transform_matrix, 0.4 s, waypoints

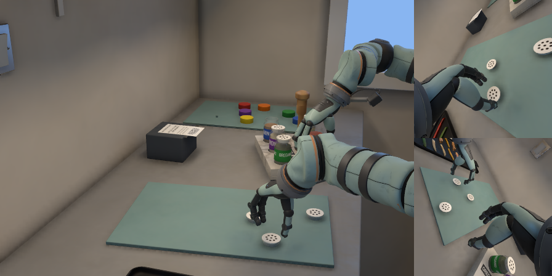R 515 28 125, 0 0 -100, 82 58 0, 48, tips 13 9 105, 20 69 106, 5 69 106. L 570 258 48, 1 -1 -100, -87 50 -2, 47, tips 12 -9 105, 21 -69 105, 6 -69 105. Base. Camera 444 1078 530, 28 -90 -35, -96 -30 -1
right matrix: -0.578 0.816 0.005 0.515 0.816 0.578 0.002 0.028 -0.001 0.005 -1.000 0.125; gripper: 0.048; thumb: 0.013 0.009 0.105; index: 0.020 0.069 0.106; middle: 0.005 0.069 0.106
left matrix: -0.501 -0.865 0.012 0.570 -0.865 0.501 -0.010 0.258 0.002 -0.015 -1.000 0.048; gripper: 0.047; thumb: 0.012 -0.009 0.105; index: 0.021 -0.069 0.105; middle: 0.006 -0.069 0.105
base: 0.000 0.000 0.000

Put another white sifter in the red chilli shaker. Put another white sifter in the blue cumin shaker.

right matrix: -0.603 0.797 0.015 0.502 0.798 0.603 0.004 0.109 -0.006 0.014 -1.000 0.065; thumb: 0.013 0.008 0.105
left matrix: -0.501 -0.865 0.012 0.570 -0.865 0.501 -0.010 0.258 0.003 -0.015 -1.000 0.048; thumb: 0.012 -0.010 0.105
